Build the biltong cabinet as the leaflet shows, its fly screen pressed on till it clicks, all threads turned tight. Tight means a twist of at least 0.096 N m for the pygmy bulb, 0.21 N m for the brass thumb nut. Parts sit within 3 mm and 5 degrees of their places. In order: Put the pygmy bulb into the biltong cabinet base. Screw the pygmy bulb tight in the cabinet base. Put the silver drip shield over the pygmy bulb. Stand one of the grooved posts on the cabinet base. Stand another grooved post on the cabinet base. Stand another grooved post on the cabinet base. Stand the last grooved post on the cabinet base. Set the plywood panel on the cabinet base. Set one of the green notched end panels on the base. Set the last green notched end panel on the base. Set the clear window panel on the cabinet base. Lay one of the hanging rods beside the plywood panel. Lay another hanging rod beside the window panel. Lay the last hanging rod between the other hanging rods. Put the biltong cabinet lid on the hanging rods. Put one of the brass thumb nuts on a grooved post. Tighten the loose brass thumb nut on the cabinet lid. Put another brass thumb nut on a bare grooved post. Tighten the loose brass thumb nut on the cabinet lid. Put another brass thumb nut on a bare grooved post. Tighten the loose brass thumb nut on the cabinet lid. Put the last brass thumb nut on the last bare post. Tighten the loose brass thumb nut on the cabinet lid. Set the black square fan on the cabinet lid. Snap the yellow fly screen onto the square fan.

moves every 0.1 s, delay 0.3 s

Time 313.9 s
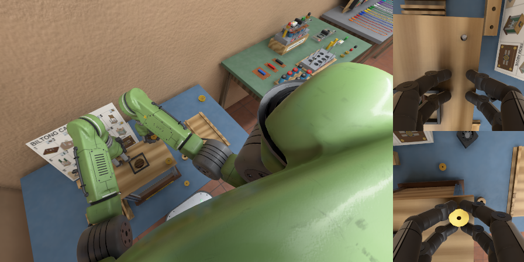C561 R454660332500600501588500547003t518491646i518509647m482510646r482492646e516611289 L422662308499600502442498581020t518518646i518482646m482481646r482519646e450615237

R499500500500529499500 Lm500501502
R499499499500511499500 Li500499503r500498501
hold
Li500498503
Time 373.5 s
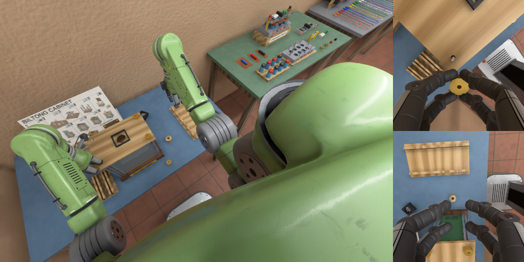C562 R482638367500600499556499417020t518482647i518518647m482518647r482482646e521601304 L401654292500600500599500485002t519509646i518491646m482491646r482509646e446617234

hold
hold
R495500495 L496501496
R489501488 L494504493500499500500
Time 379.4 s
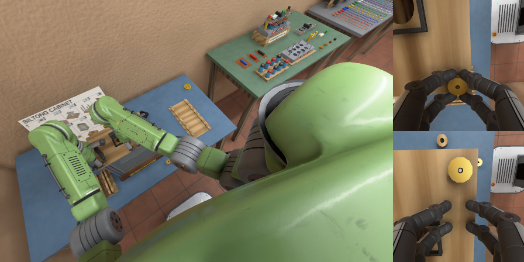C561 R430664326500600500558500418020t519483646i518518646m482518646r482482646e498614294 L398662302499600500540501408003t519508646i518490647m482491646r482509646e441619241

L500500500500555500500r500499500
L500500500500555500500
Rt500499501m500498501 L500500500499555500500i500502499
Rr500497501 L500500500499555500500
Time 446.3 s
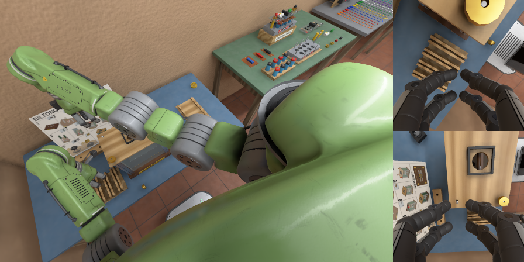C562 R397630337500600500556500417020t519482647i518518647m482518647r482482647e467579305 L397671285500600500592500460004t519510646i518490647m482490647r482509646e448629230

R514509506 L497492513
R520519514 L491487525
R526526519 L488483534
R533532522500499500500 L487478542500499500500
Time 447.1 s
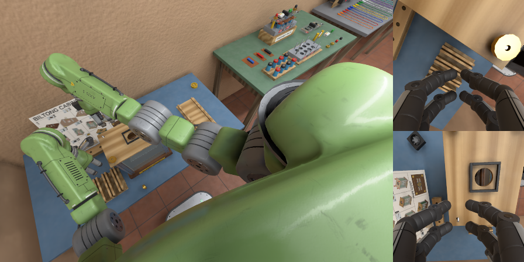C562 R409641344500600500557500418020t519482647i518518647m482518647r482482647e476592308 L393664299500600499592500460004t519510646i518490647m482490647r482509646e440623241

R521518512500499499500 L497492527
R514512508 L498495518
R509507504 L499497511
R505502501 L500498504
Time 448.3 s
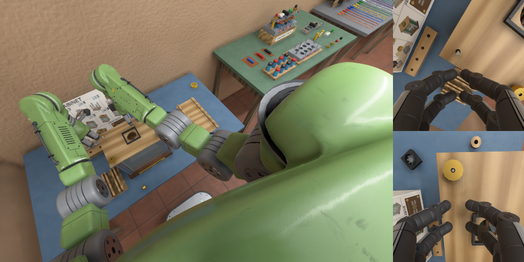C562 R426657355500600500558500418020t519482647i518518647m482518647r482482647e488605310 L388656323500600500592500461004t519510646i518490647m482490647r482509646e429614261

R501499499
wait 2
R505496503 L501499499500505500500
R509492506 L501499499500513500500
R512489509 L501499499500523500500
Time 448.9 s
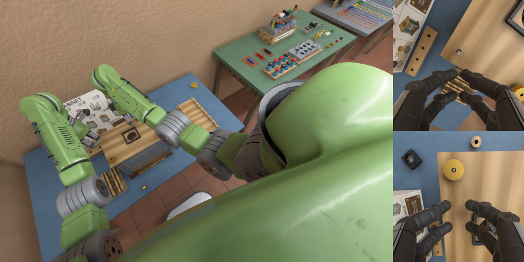C562 R425657355500600500558500418020t519482647i518518647m482518647r482482647e488605310 L387656323500600500592500461004t519510646i518490647m482490647r482509646e429614261

R513488509 L502498500500532500500
R511491507 L502499500500538500500
R507494505 L501499499500541500500e500491500
R504496502 L501499499500542500500
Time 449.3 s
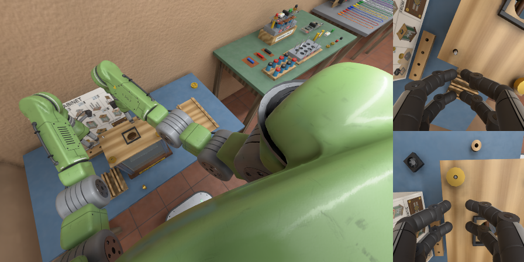C562 R428655357500600500558500418020t519482647i518518647m482518647r482482647e489605311 L387656323500600500583500445004t519510646i518490647m482490647r482509646e429614261

R502498500 L501499499500543500500
L501500499500543500500
L501499499500542500500
L501499499500542500500
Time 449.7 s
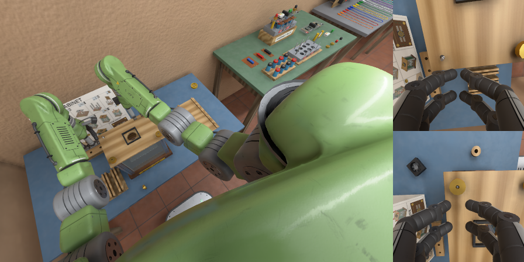C562 R431653360500600500558500418020t519482647i518518647m482518647r482482647e490604312 L387657323500600500539500408004t519510646i518490647m482490647r482509646e429611260

L501499499500543500500
L501498499500543500500
L501499499500542500500e500490500
L501499499500542500500
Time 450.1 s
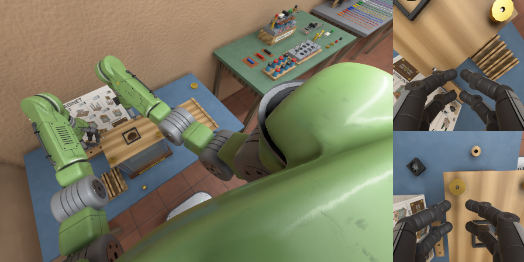C562 R431653360500600500558500418020t519482647i518518647m482518647r482482647e491604312 L387657323500600500477500403004t519510646i518490647m482490647r482509646e430609260

L501499499500543500500
L502499499500543500500
L501499499500542500500
L501499500500542500500
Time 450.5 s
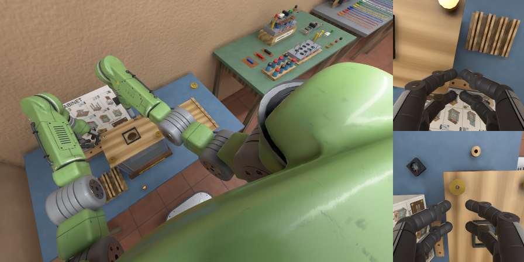C562 R431653360500600500558500418020t519482647i518518647m482518647r482482647e490604312 L387657323500600500424500435004t519510646i518490647m482490647r482509646e430606259

L501499499500543500500
L502499499500542500500
L501499499500542501500
L501499499500541500500e500490500
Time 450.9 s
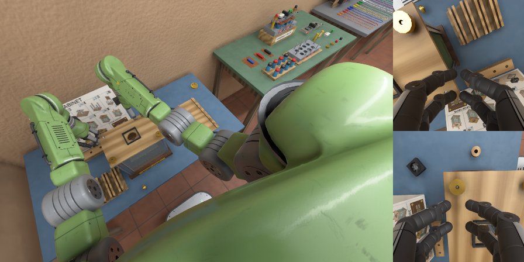C562 R431653360500600500558500418020t519482647i518518647m482518647r482482647e490604312 L387657323500600500400500492004t519510646i518490647m482490647r482509646e430603259

L501499499500539500500
L501499499500532500500
L502499499500526500500
L501499499500517500500
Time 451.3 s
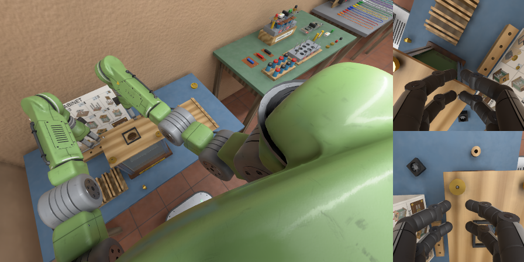C562 R431653360500600500558500418020t519482647i518518647m482518647r482482647e490604312 L387657323500600500414500551004t519510646i518490647m482490647r482509646e431600259

L501500499500510500500
L501499499501505500500
hold
hold
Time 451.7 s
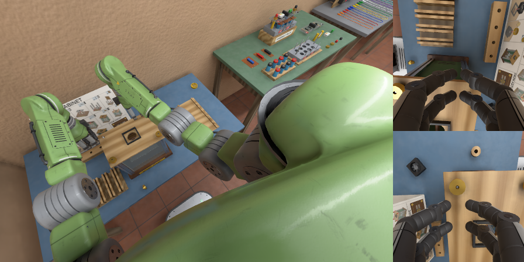C562 R431653360500600500558500418020t519482647i518518647m482518647r482482647e490604312 L387657323500600500440500580004t519510646i518490647m482490647r482509646e431598258

hold
hold
B497502500
B486507500
B474513500
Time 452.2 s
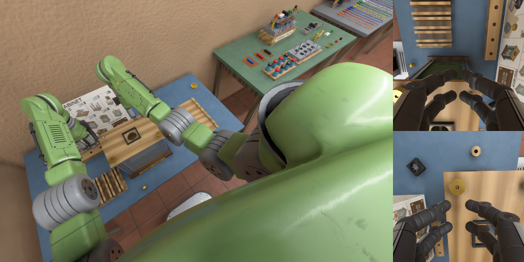C562 R431653360500600500558500418020t519482647i518518647m482518647r482482647e490604312 L387657323500600500444500583004t519510646i518490647m482490647r482509646e431598258

B470516500
L502496491 B477512500
hold
L499502505499500500500
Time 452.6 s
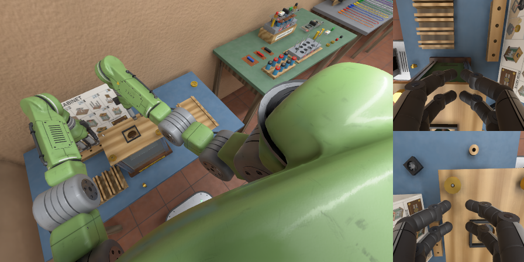C562 R431654358500600499558499418020t519482647i518518647m482518647r482482647e491604308 L388657321500600500444501583004t519510646i518490647m482490647r482509646e432598254

L499505513
hold
hold
hold
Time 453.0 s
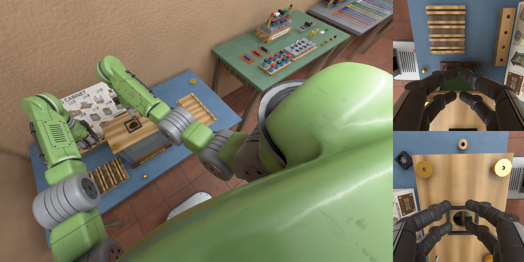C561 R430652363500600501558501418020t519482647i518518647m482518647r482482647e489604318 L387656325500600501443499582004t519510646i518490647m482490647r482509646e430598264

R503493489501500501500
hold
R501500499
hold
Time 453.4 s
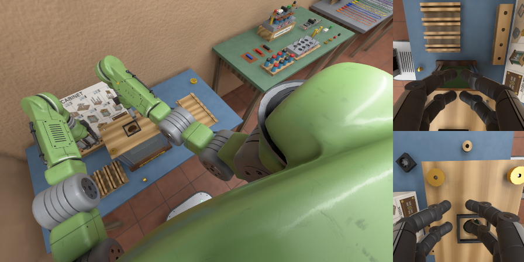C562 R431654359500600499558499418020t519482647i518518647m482518647r482482647e491604309 L388657322500600499444501583004t519510646i518490647m482490647r482509646e431598255

R500502504 L500501504
L505499496
L511496485
L520496471
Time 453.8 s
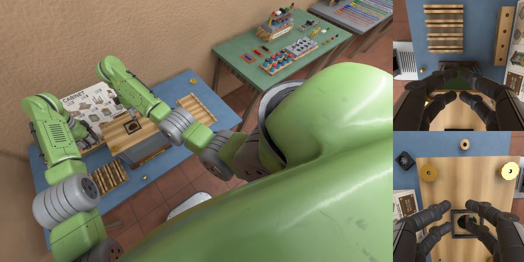C561 R431653361500600500558500418020t519482647i518518647m482518647r482482647e490604314 L387656324500600500443500583004t519510646i518490647m482490647r482509646e430598260

L529499460e523513467
L537505455
L542511455
L546523463499499499500
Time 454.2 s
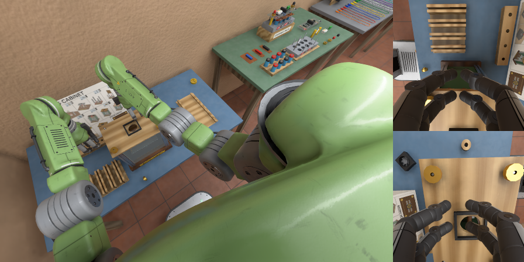C562 R431653359500600500558500418020t519482647i518518647m482518647r482482647e491604311 L391656317500600500443500582004t519510646i518490647m482490647r482509646e435600251

L547535473
L545545484
L541551493
L536555502
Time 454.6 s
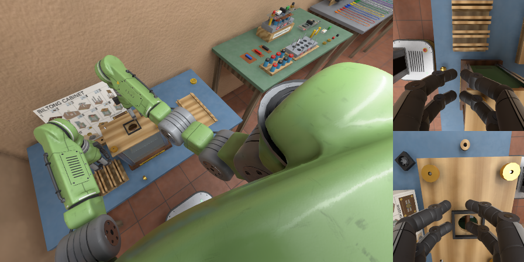C562 R431652360500600500558500418020t519482647i518518647m482518647r482482647e490604313 L408661300500600501443499582004t519510646i518490647m482490647r482509646e448606234

L530557509
L525556514
L521554517
L517547517501499500500
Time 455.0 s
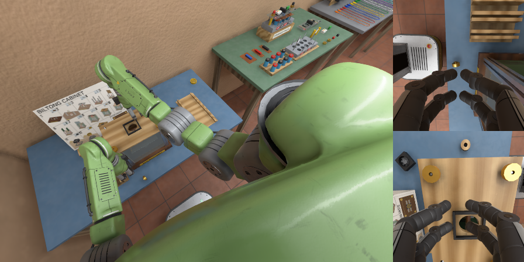C562 R431653360500600500558500418020t519482647i518518647m482518647r482482647e490604313 L425682297500600500443500582004t519510646i518490647m482490647r482509646e455616225

L513537514
L509525510
L505515506
L503507503
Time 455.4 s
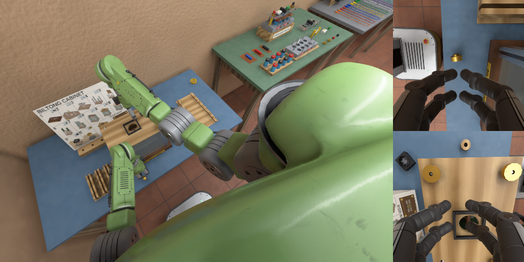C562 R431653360500600500558500418020t519482647i518518647m482518647r482482647e490604313 L434705303500600499442501582004t519510646i518490647m482490647r482509646e454624231

L501502500
hold
hold
L501500500
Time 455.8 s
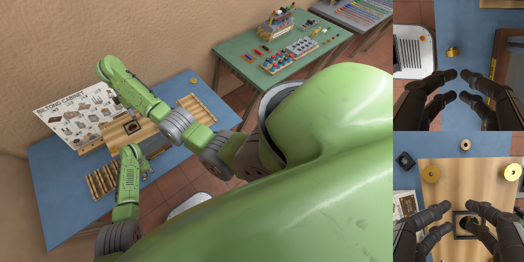C562 R431653360500600500558500418020t519482647i518518647m482518647r482482647e490604312 L436712306500600500442500581004t519510646i518490647m482490647r482509646e454627234

hold
R501498499 L501503499500499500500t500497500i500504500m500504500r500497500
L501510498500495500500t500495500i500505500m500505500r500495500
L501517497500491500500i500505500m500505500
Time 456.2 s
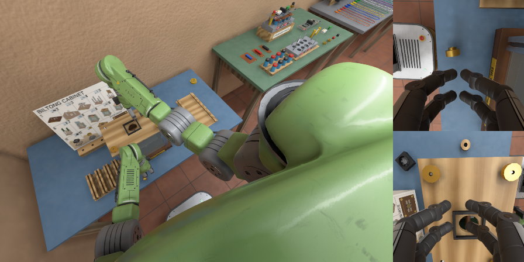C562 R431653360500600500558500418020t519482647i518518647m482518647r482482647e490604313 L436713306500600500442500581004t519510646i518490647m482490647r482509646e454627234

L502521497500488500500t500498500i500504499m500504499r500497499
L502522497501489500500t500495498i500509497m500508497r500493497
L501519497501493501500t500496498i500507497m500507497
L499514497i500507497
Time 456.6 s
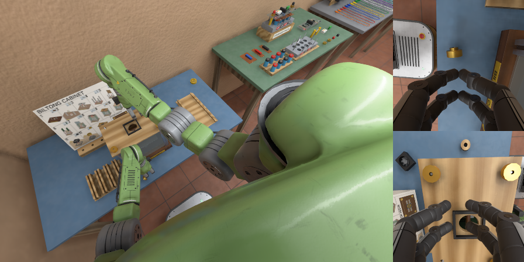C562 R431652360500600500558500418020t519482647i518518647m482518647r482482647e490604313 L437717306500600500437501577000t519507647i518493647m482493647r482507647e454628235

L498508496500500500500
L497502496
L497498495i500506497
L496496495r500494497
